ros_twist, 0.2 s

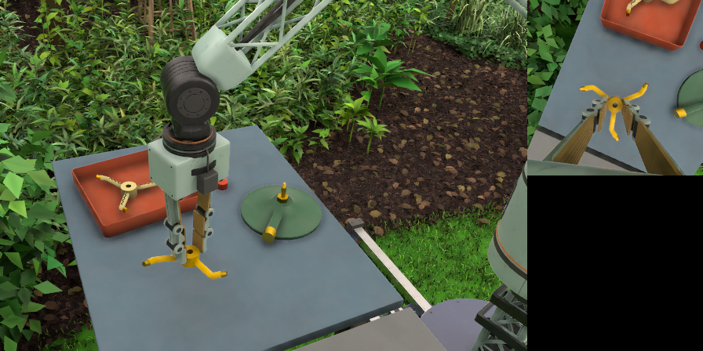R 428 830 104, 1 1 -100, 3 -100 -1, 35. Base. Camera -197 1253 833, 58 -56 -59, -66 -75 7

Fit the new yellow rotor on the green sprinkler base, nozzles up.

twist: {linear: {x: 0.017, y: -0.097, z: 0.194}, angular: {x: 0.00, y: 0.01, z: 0.04}}
gripper: {position: 0.030}
cmd_vel: {linear: {x: 0.000, y: 0.000}, angular: {z: 0.00}}
